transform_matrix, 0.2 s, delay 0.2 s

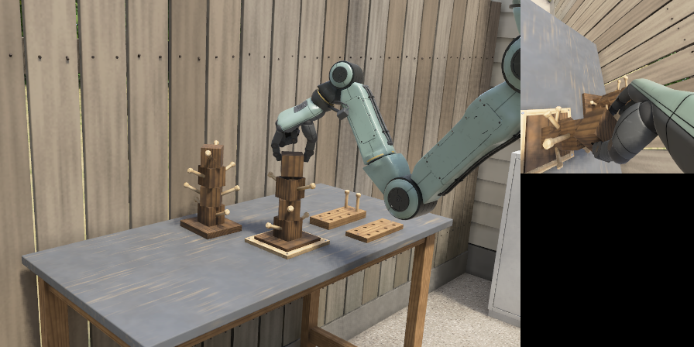R 666 125 254, 27 -19 -94, 58 82 0, 34, tips 19 19 149, 19 90 150, 8 54 76, -13 51 68. Camera -493 1048 569, 79 -56 -24, -57 -82 4
matrix: -0.770 0.578 0.271 0.666 0.544 0.816 -0.194 0.125 -0.333 -0.002 -0.943 0.254; gripper: 0.034; thumb: 0.019 0.019 0.149; index: 0.019 0.090 0.150; middle: 0.008 0.054 0.076; ring: -0.013 0.051 0.068

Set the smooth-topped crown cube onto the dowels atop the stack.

matrix: -0.770 0.578 0.271 0.666 0.544 0.816 -0.194 0.125 -0.333 -0.002 -0.943 0.246; gripper: 0.019; thumb: 0.020 0.039 0.145; index: 0.022 0.071 0.146; middle: 0.008 0.053 0.076
